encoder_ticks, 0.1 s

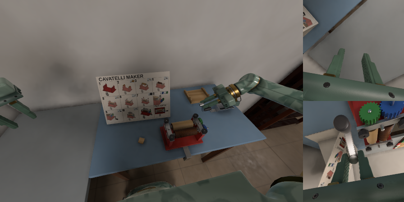R joints 43 78 -49 91 -71 80 68, 433 -358 176, 10 77 -63, -99 12 -1, 19. L joints 136 73 -117 120 -113 114 -136, 386 350 318, 0 -1 -100, -62 79 -1, 36. Torso joints 337. Base. Camera 144 -15 591, 66 -13 -74, -19 -98 0
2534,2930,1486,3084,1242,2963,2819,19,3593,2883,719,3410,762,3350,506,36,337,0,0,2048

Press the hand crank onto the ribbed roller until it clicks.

2445,2942,1474,2960,1362,3078,2542,0,3593,2882,719,3410,761,3350,506,36,337,0,0,2048
